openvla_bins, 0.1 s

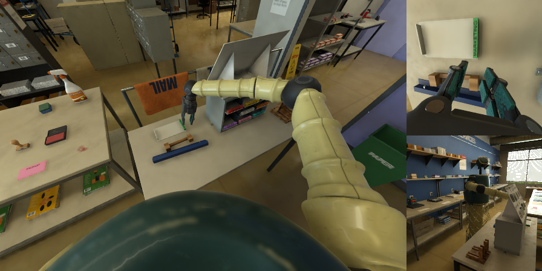R -104 -99 905, -19 65 74, 96 -3 27, 38. Base. Head 8 51. Camera 765, 0 -62 -78

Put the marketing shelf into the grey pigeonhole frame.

119 123 138 130 126 114 87 128 128 128 128 128
